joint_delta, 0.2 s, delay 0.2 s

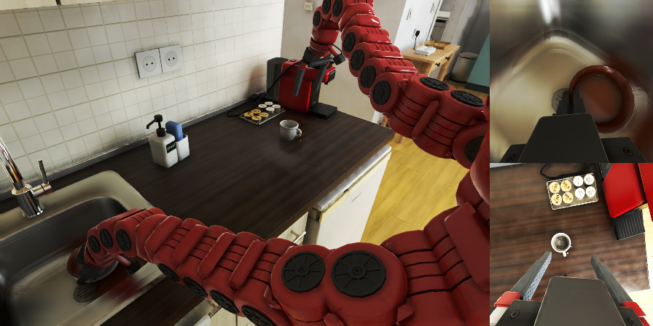R joints -12 33 21 7 -3 -37 -18, 713 -381 1092, 23 -6 -97, -24 -97 0, 80. L joints 36 21 -12 3 -26 -16 40, 781 423 790, 49 31 -81, 67 -73 12, 8. Torso joints 685. Camera 179 453 1459, 58 -58 -57, -71 -71 1

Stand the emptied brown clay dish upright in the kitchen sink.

L483506513487507513514493
